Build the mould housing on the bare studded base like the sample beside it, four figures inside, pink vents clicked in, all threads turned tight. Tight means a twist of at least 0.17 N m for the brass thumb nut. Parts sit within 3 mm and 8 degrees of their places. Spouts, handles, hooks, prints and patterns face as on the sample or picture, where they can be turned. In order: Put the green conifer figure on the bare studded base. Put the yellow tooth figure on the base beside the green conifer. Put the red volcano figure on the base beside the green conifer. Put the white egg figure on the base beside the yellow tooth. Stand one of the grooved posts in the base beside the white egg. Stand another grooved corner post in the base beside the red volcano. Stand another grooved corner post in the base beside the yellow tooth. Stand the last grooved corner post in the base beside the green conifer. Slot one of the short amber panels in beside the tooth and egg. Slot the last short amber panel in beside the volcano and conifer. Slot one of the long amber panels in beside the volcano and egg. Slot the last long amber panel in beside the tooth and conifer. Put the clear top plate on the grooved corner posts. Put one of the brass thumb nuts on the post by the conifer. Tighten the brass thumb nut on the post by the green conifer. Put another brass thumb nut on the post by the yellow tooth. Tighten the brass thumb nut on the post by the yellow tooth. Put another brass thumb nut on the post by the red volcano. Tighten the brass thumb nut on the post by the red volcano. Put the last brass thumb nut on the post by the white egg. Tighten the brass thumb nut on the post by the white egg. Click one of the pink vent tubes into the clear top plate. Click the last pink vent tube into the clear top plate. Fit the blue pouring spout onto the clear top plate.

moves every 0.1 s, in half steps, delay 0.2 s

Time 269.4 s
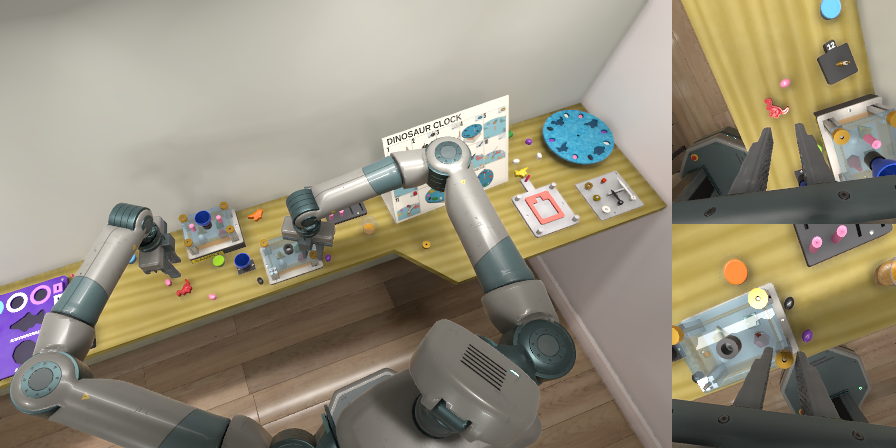C562 R474781370500600500600500502031e556704391 L384768356500600500484500599031e374692271

R502498499500342500500e493500498
R502498499500342500500
R502498499500342500500
R504498499500348500500
R504498499500388500500
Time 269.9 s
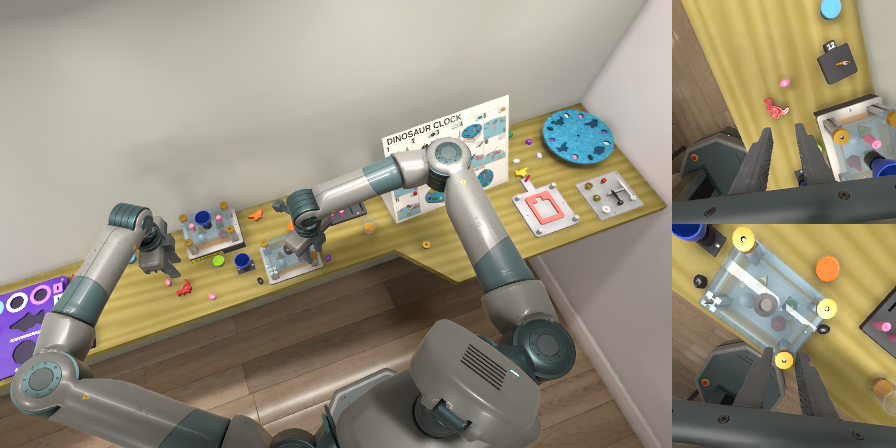C562 R474781370500600500548500588031e556704391 L384768356500600500484500599031e374692271

R504500499500432500500
hold
hold
hold
hold
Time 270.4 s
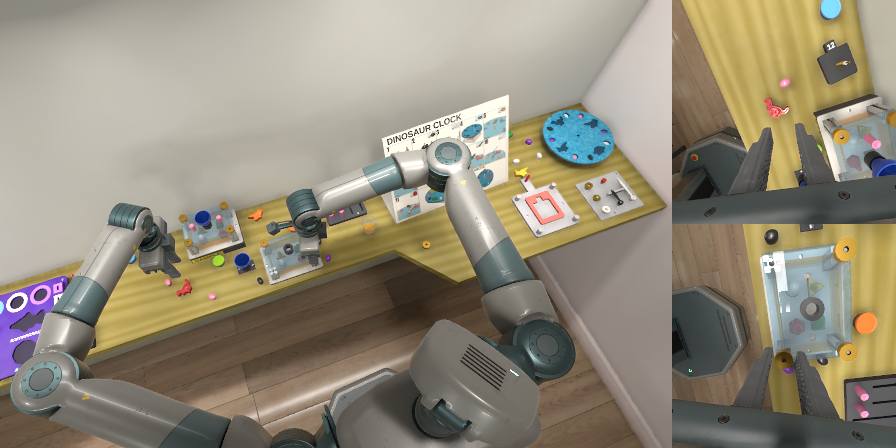C562 R474781370500600500491500600031e556705391 L384768356500600500484500599031e374692271

R502498499500504500469
R502498499500514500500
R502498499500550500500
R502498499500588500500
R502498499500620500500
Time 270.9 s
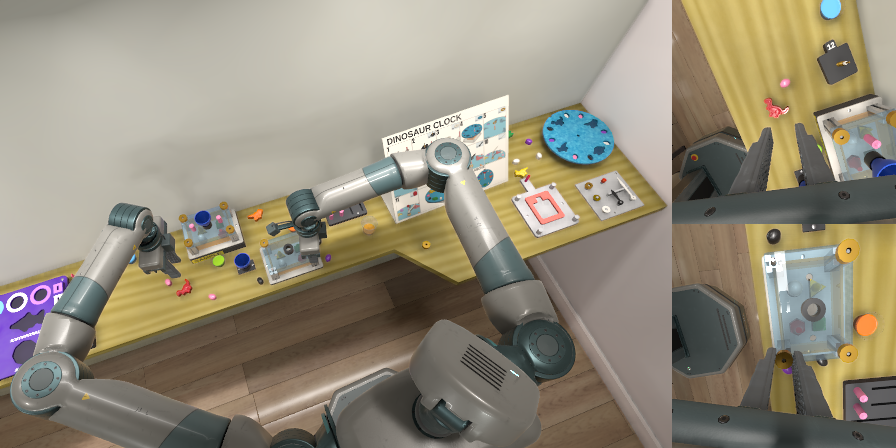C562 R474781370500600500494500600023e556705391 L384768356500600500484500599031e374692271

R502498499500636500500e500494500
R502498499500642500500
R502498499502644499500
R502498499502646499500
R502498499502646499500
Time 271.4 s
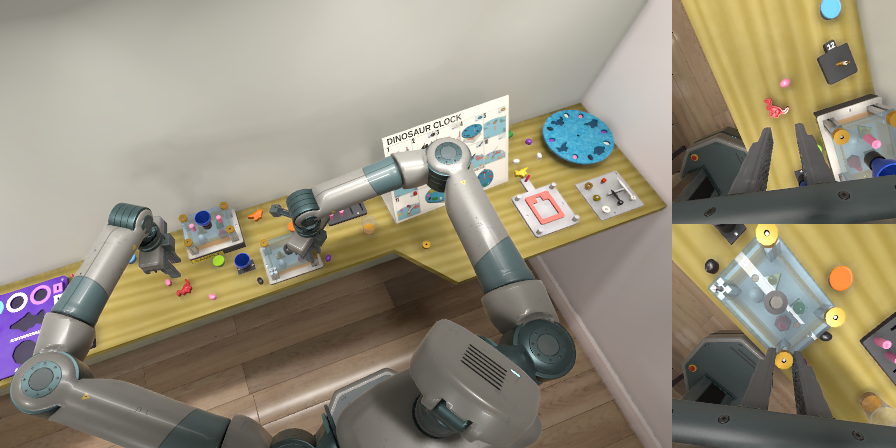C562 R474781370500600500566500575023e556704391 L384768356500600500484500599031e374692272

R502498499502646499500
R502498499502646499500
R502498499502646499500
R502498499500644500500e493496498
R502498499500644500500
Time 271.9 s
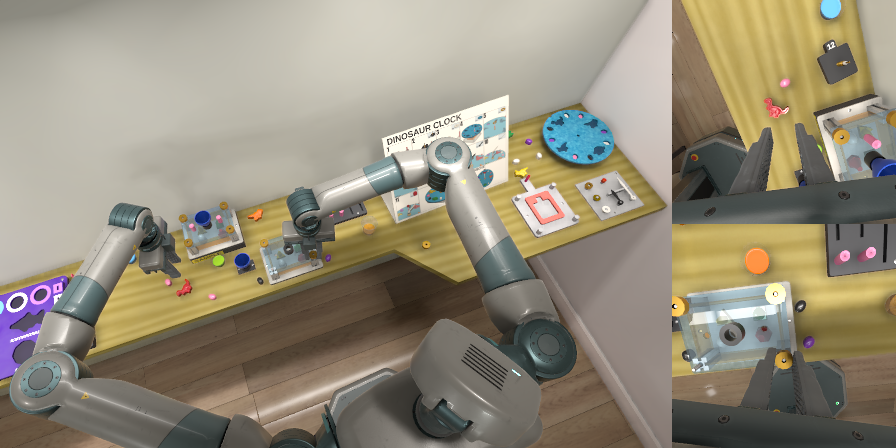C562 R474781370500600500600500498023e557704391 L384768356500600500484500599031e374692272

R502498499500644500500
R502498499500646500500
R502498499500646500500
R502498499500646500500
R502498499500646500500e493498498
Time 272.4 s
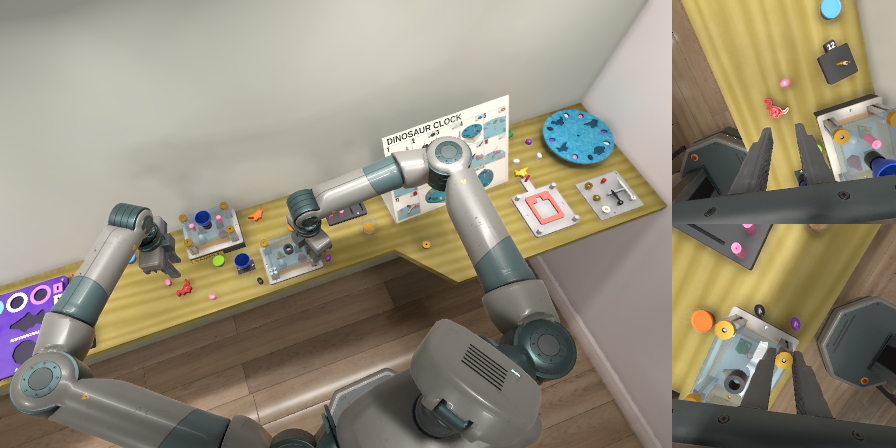C562 R474781370500600500548500412023e556703391 L384768356500600500484500599031e374692271

R502498499500646500500
R502498499500646500500
R502498499500646500500
R502498499500642500500
R502498499500624500500e493496498
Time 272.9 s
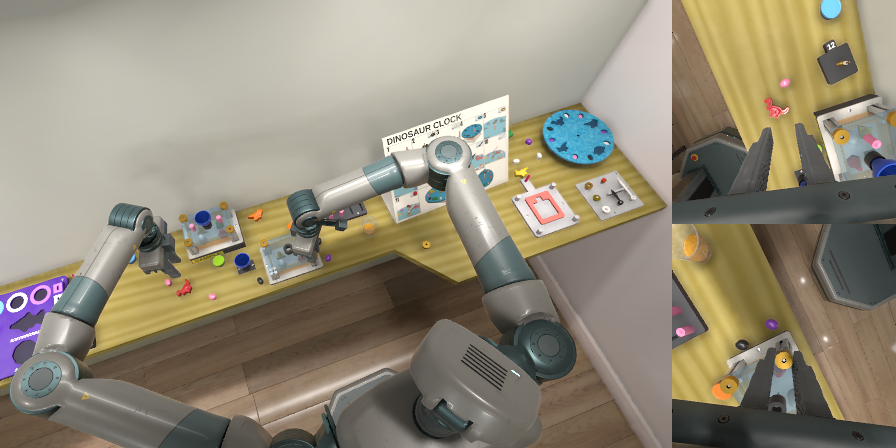C562 R474781370500600500455500410023e556703391 L384768356500600500484500599031e374692271

R502498499500602500500
R502498499500568500500
hold
hold
hold
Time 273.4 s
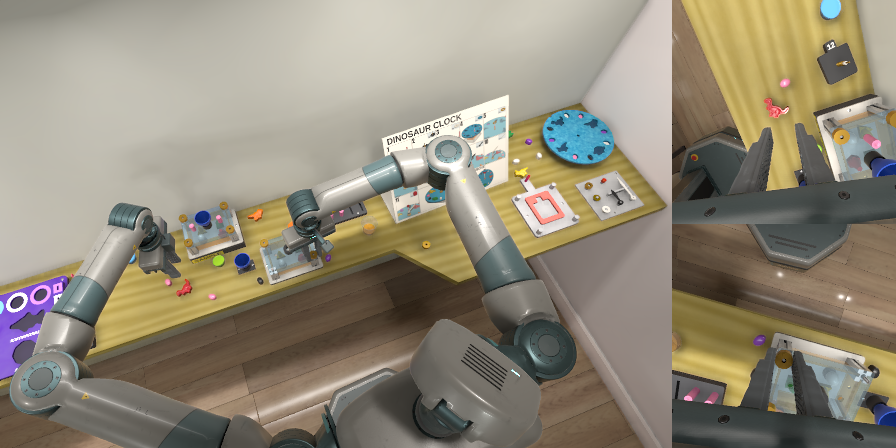C562 R474781370500600500408500460023e556702391 L384768356500600500484500599031e374692271

hold
hold
R502496499500502500515
hold
hold
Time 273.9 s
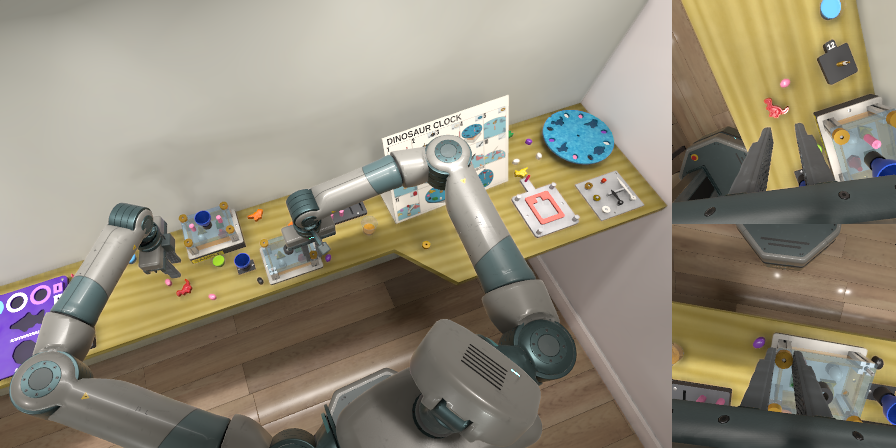C562 R474781370500600500407500464035e556702391 L384768356500600500484500599031e374692271

R503492497
R506474498
R511456503500498500500
R543454518500486500500
R581462534500472500500
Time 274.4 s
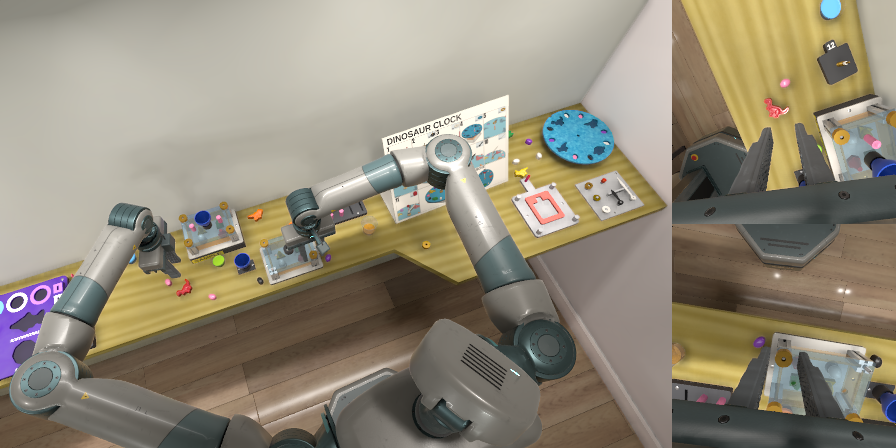C562 R474778371500600500407500464038e557700391 L384768356500600500484500599031e374692271

R616478544500460500500
R637488544500454500500
R647494536500450500500
R652496531500448500500e649500507
R652498524500448500500e654498499
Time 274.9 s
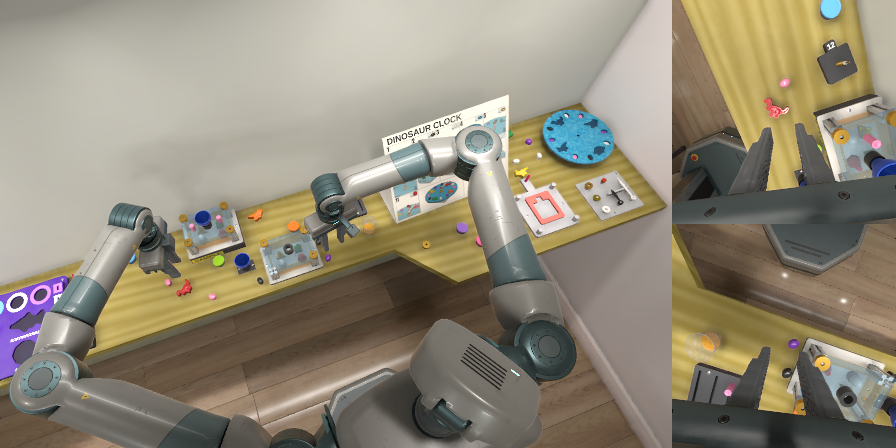C562 R494774378500600500417500444038e577698394 L384768356500600500484500599031e374692272

R655498519499448498500
R655500515499448498500
R655498513499448498500
R656500511499448498500
R654502511499450498500
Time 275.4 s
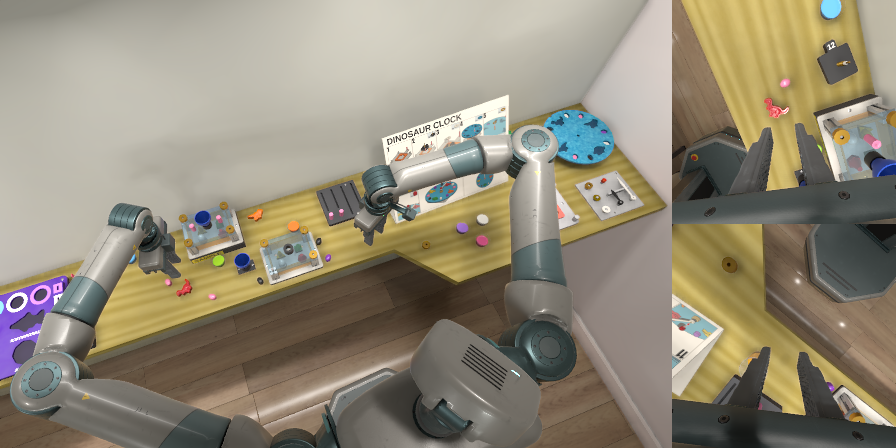C562 R520774382499600501439500421038e601698393 L384768356500600500484500599031e373692271

R652512510499450498500e647512446
R641526509499454498500e634516444
R609540506500464500500
R572548503500476500500
R540540500
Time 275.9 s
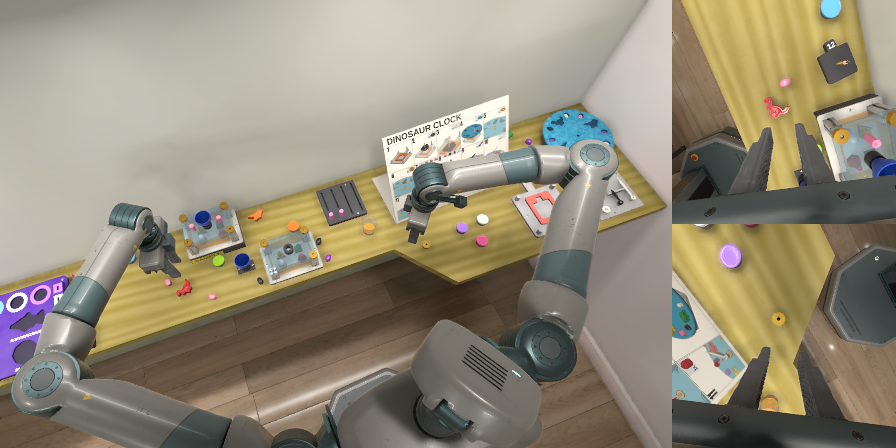C562 R550777384500600501470500405038e635701382 L384767356500600500484500599031e374692271

R516524499499494498500
hold
hold
hold
hold
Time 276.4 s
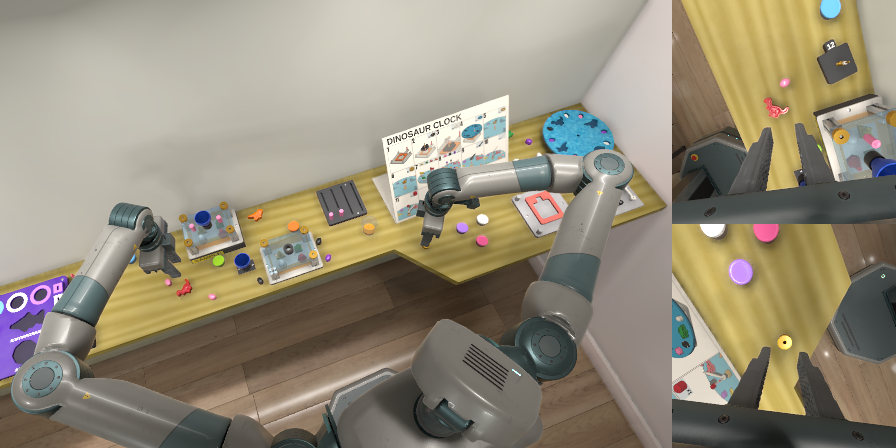C562 R555782384500600500475500403038e639704380 L384768356500600500484500599031e374692272

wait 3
R499498498
hold
hold
R505518496500494500500
R511536496501488502500
R515558495501484502500
R515568495500484500500
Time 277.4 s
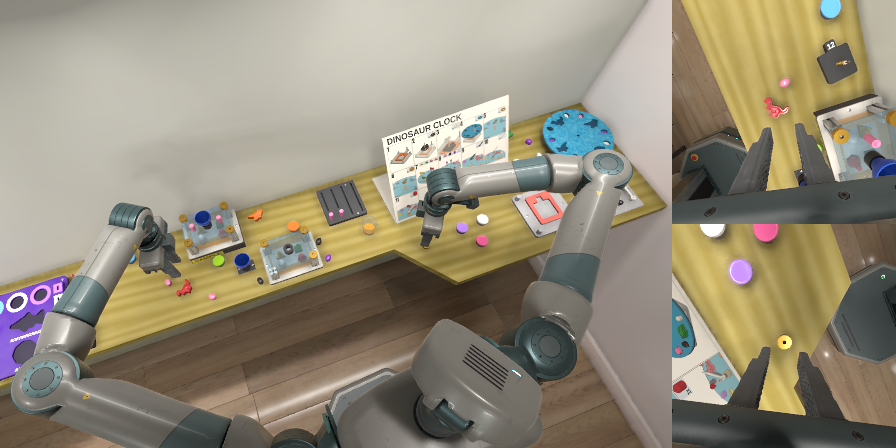C562 R555783384500600500477500403038e639705380 L384768356500600500484500599031e374692272

R511562496
R506548498500494500500
R503530497
R501514498
hold
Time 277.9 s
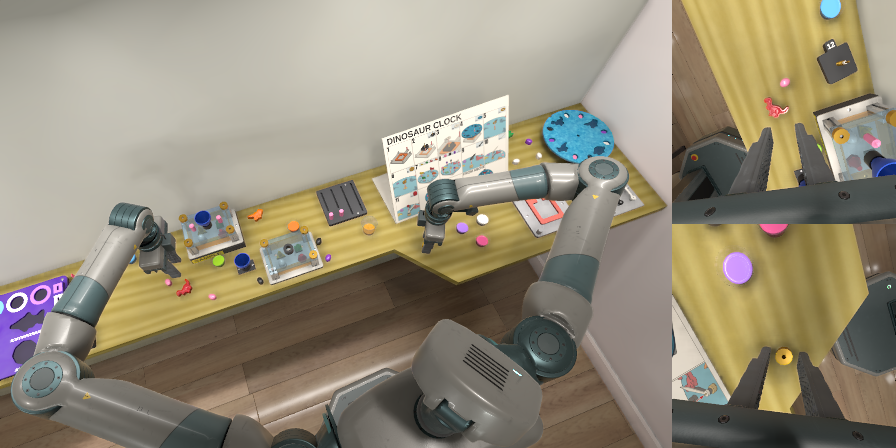C562 R557794384500600500484500401038e640710380 L384768356500600500484500599031e374692272

hold
hold
R500498500500500500462
R501498502
hold
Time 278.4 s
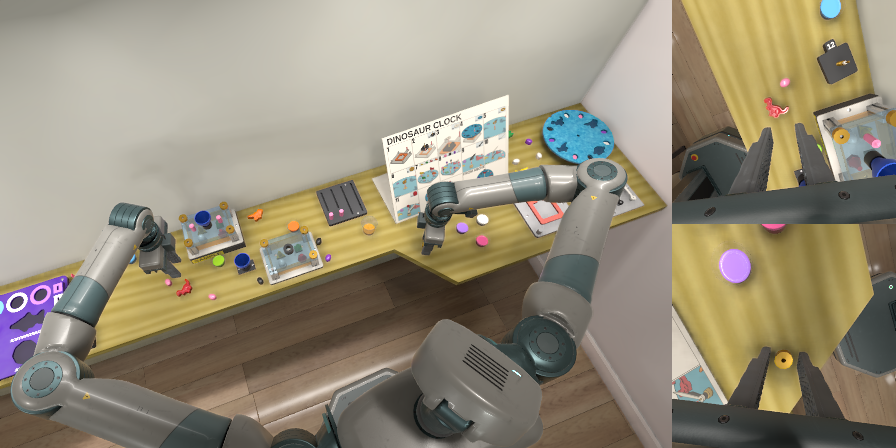C562 R557796384500600500485500401038e641711380 L384768356500600500484500599031e374692272

R502498499
R501496498
R501488498
R501468498
R494444495500498500500e497470503 Le502500506
R474418491500490500500e479458513
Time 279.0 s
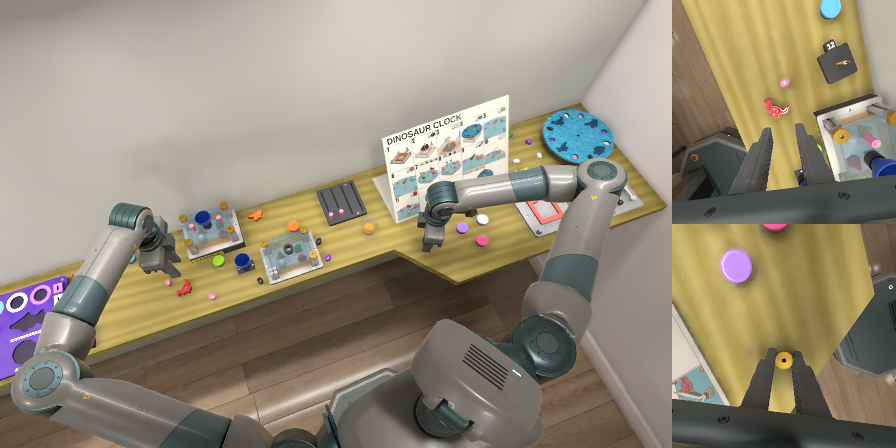C562 R557795384500600500485500401022e641710379 L384768356500600500484500599031e374692272

R445402485500478500500e450448528
R416410478500466500500e419454542
R392428475500456500500e390460551
R376452471500450500500e368470553
R369470469500448500500
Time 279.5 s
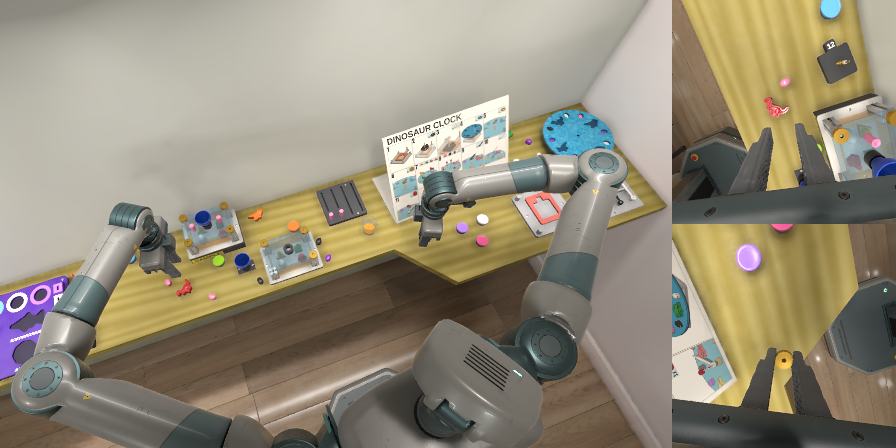C562 R549780382500600500496500400022e631702384 L384767356500600500484500599031e374692272

R369482469500446500500
R369488469500446500500
R369492469501446502500
R369494467501446502500e355494519
R369496467501446502500
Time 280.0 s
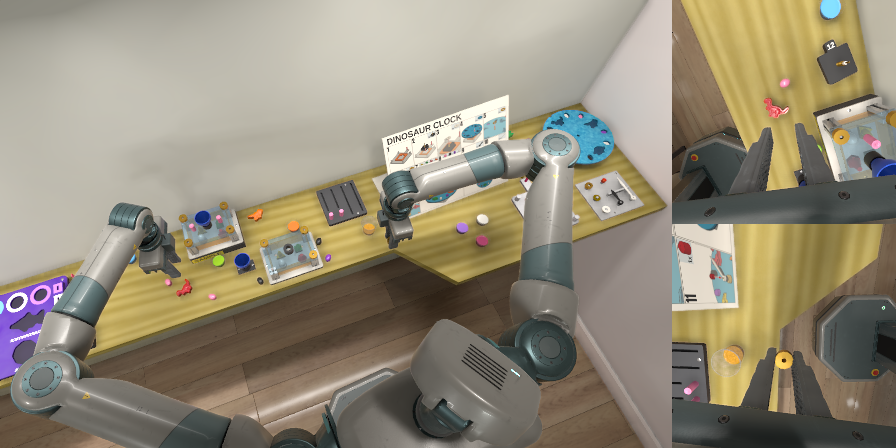C562 R524775377501600500531500405022e604699393 L384768356500600500484500599031e374692271

R369494467501446502500
R369494469501446502500
R369494469501446502500
R369494469501446502500
R369494469501446502500
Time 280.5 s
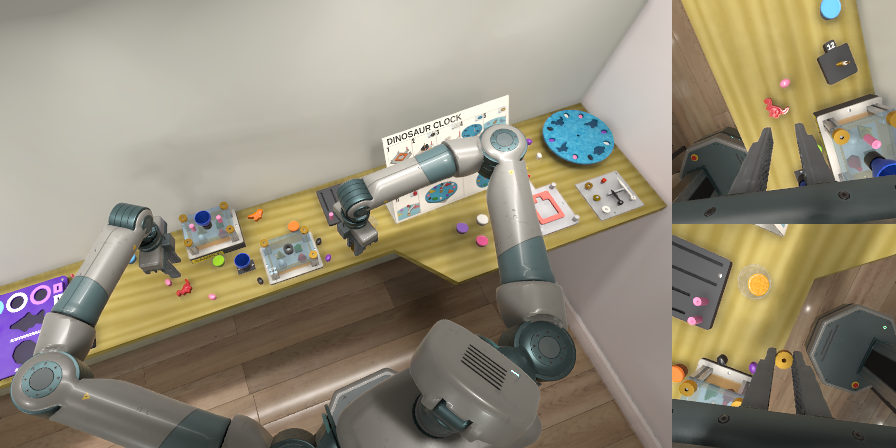C562 R499774371501600500562500422022e577698394 L384768356500600500484500599031e374692271

R369494469501446502500
R369494469501446502500
R369494469501446502500
R369494469501446502500e373504453
R369494469501448502500e375500446
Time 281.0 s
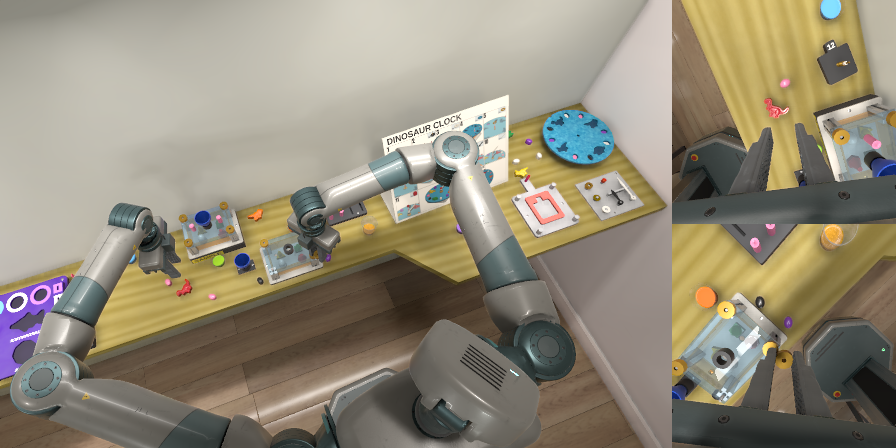C562 R473774366501600500586499449022e552700389 L384768356500600500484500599031e374692271

R374496472501450502500e377504441
R399508477501458502500
R428520483501462502500
R462522491501444502500
R484514495501416502500
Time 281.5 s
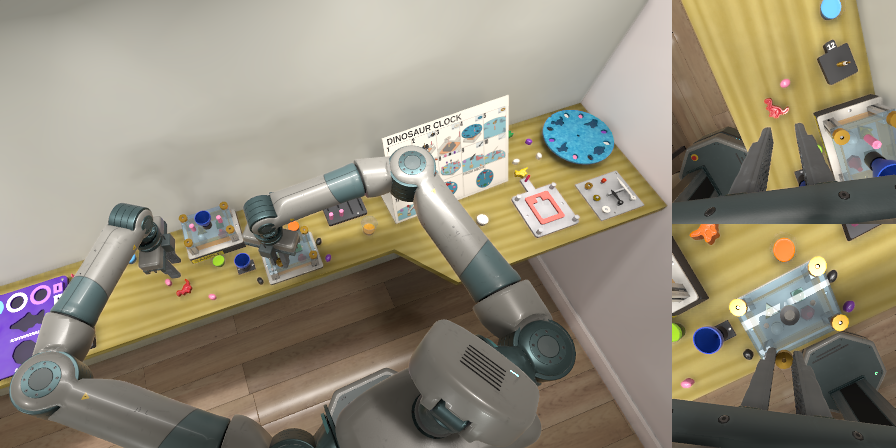C562 R449774361501600500598499479022e531701380 L383768356500600500484500599031e374692271

R495504497501392502500
R499500498501380502500
R502498499500374500500
R502498499500372500500
R504498499500372500500
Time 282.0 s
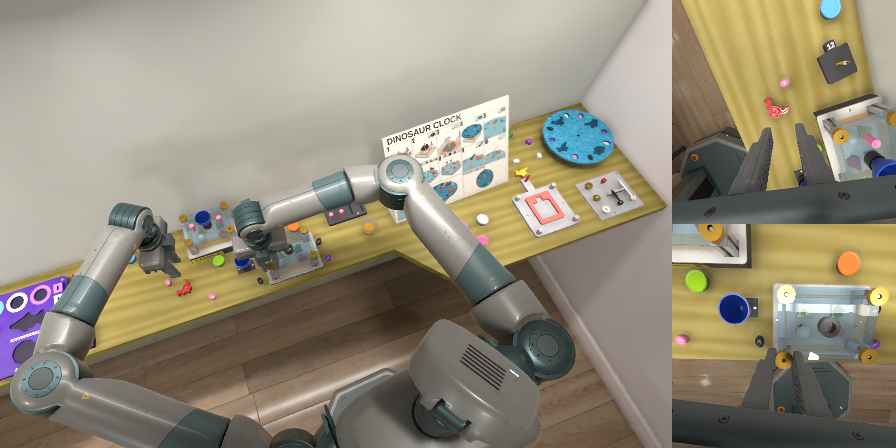C562 R445776360500600500593500537022e529703379 L384768356500600500484500599031e374692272

R504498499500372500500
R504498499500370500500
R504498499500376500500
R502498499500408500500
hold
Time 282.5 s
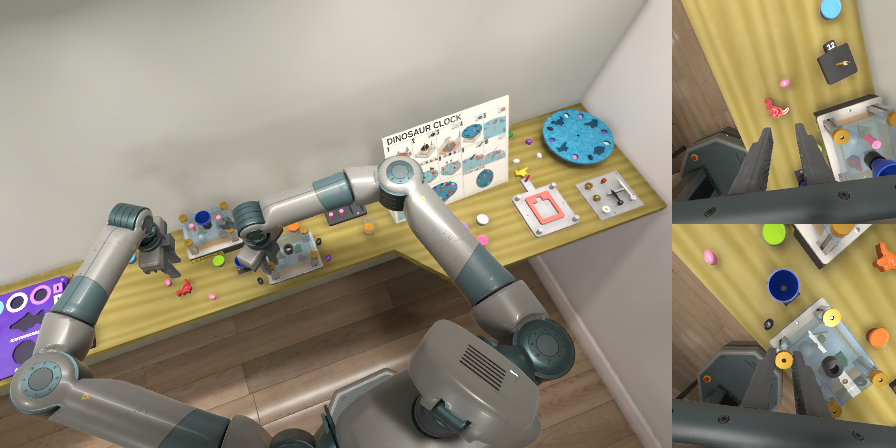C562 R445777360500600500541500591022e529704379 L384768356500600500484500599031e374692272

hold
hold
hold
R504498499500498500500
hold
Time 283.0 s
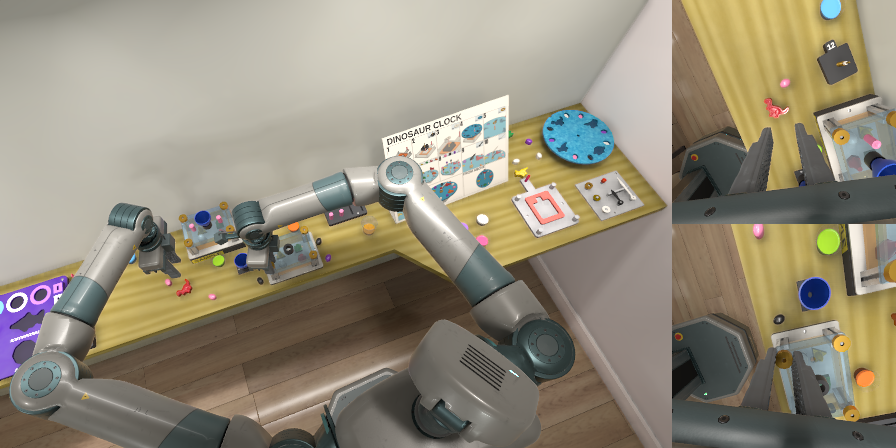C562 R445777360500600500502500600022e529704379 L384768356500600500484500599031e374692272

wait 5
R504496499
hold
hold
R504498499500490500500
R503500497501480502500
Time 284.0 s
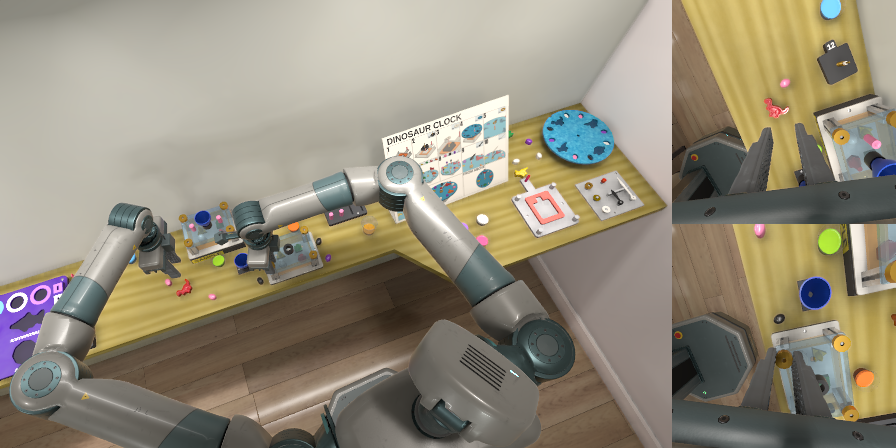C562 R445777360500600500502500600022e529704379 L384768356500600500484500599031e374692272

R505502496501472502500
R505502496501470502500
R504504499500478500500
R504506499
R502510499
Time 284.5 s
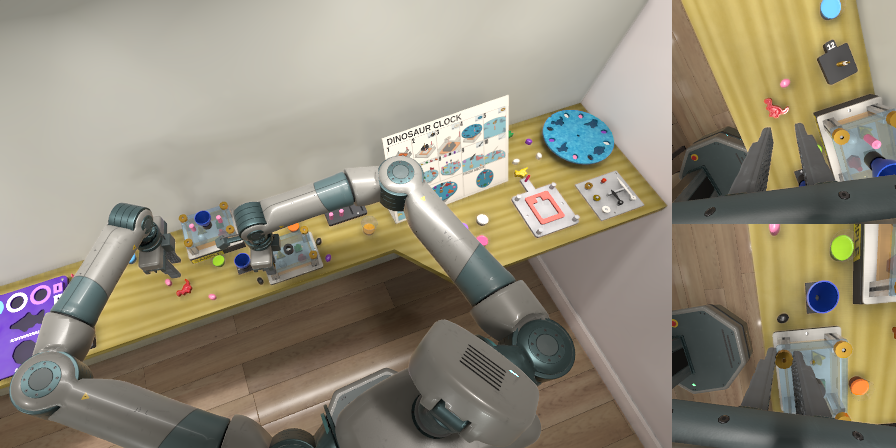C562 R446777360500600500487500599022e529705379 L384768356500600500484500599031e374692272

R502512499
R502514499
R504514499
R504510499
hold
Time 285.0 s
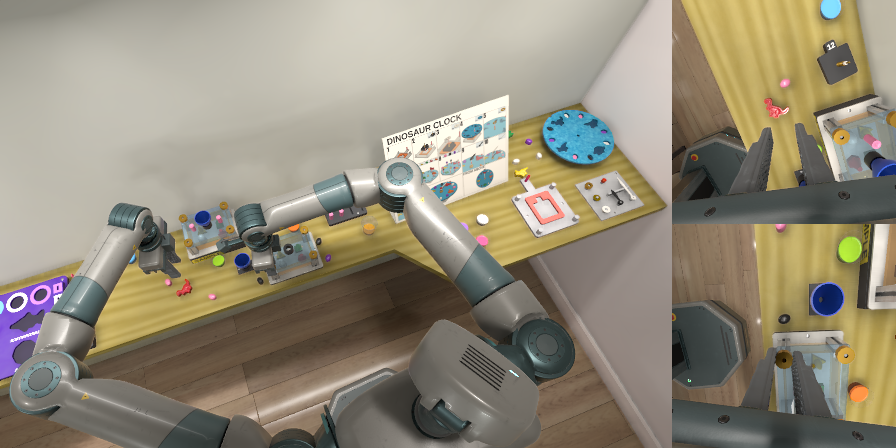C562 R446779360500600500484500599022e529706379 L384768356500600500484500599031e374692272

hold
R504500499500516500500
R504500499500536500500
R504500499500574500500
R504500499500610500500
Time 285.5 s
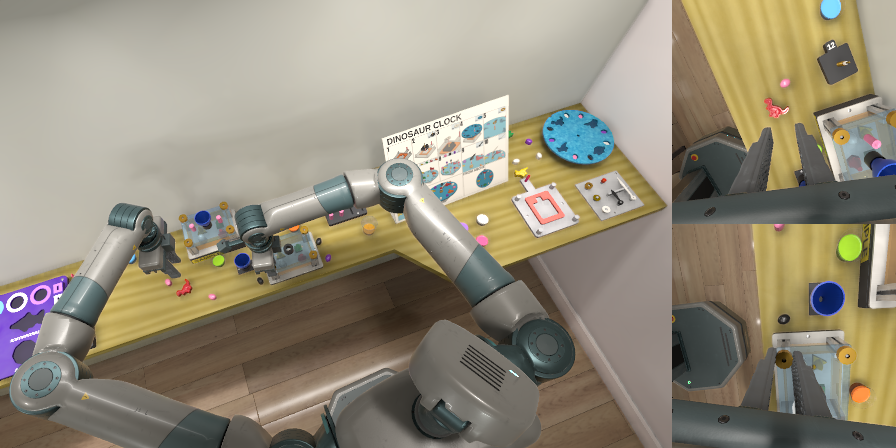C562 R446780360500600500488500599022e529707379 L384768356500600500484500599031e374692272

R504500499500636500500
R504500499500650500500
R504500499500656500500
R504500499500658500500
R504500499500658500500
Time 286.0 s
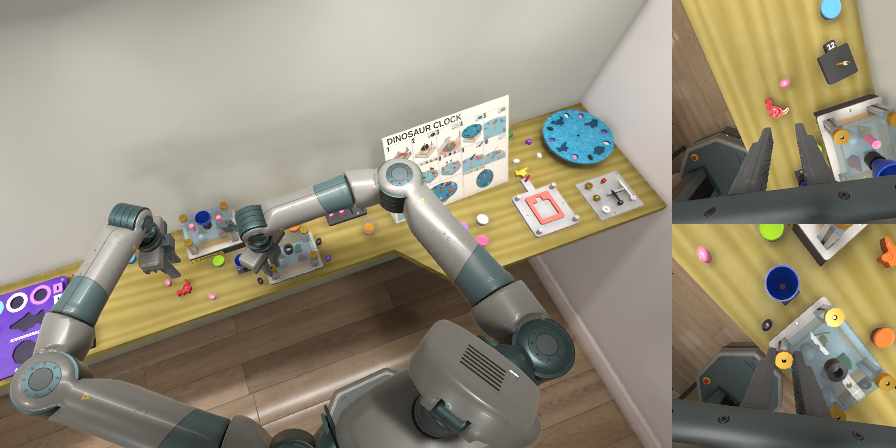C562 R446780360500600500567500575022e529706379 L384768356500600500484500599031e374692272

R504500499500658500500
R504500499500658500500
R504500499500658500500
R504500499500658500500
R504500499500658500500
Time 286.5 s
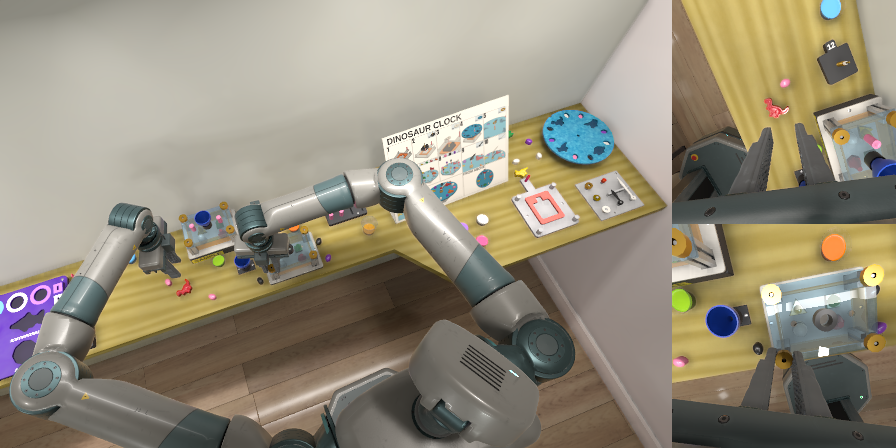C562 R446780360500600500598500481022e529706379 L384768356500600500484500599031e374692272

R504500499500658500500
R504500499500658500500
R504500499500658500500
R504500499500658500500e495496497
R504500499500658500500
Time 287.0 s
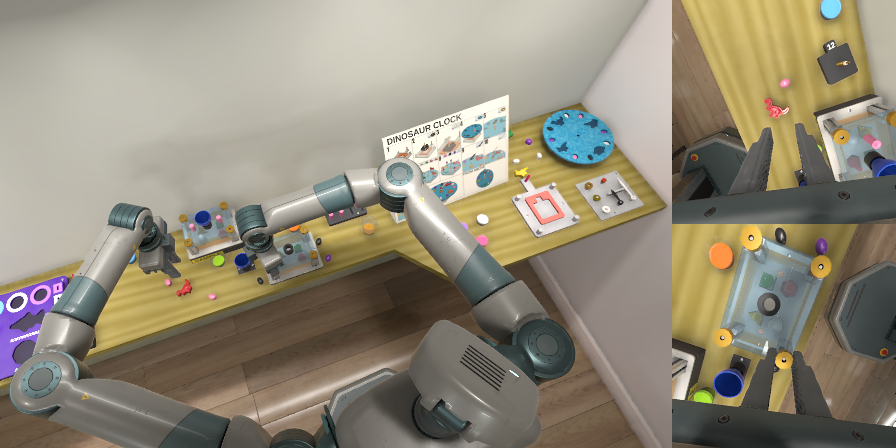C562 R446780360500600500534500406022e529706379 L384768356500600500484500599031e374692272

R504500499500658500500
R504500499500658500500
R504500499500658500500
R504500499500658500500
R504500499500658500500
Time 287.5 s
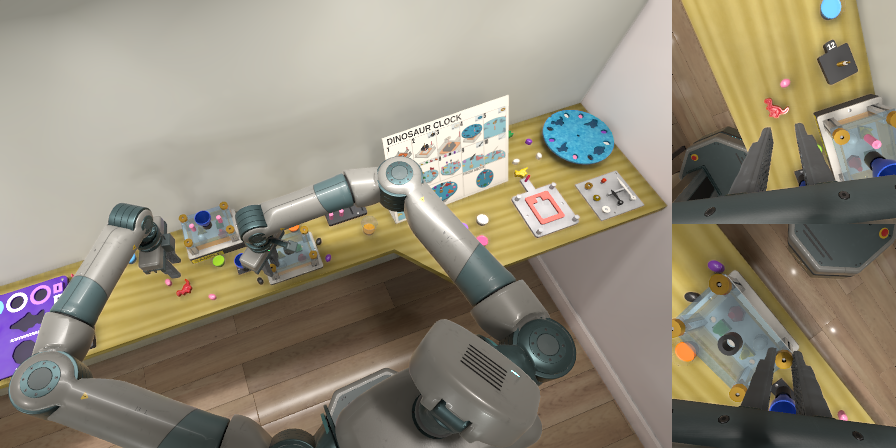C562 R446780360500600500436500423022e529705379 L384768356500600500484500599031e374691272

R504500499500656500500
R504500499500656500500
R504500499500656500500
R504500499500658500500e497490497
R504500499500658500500
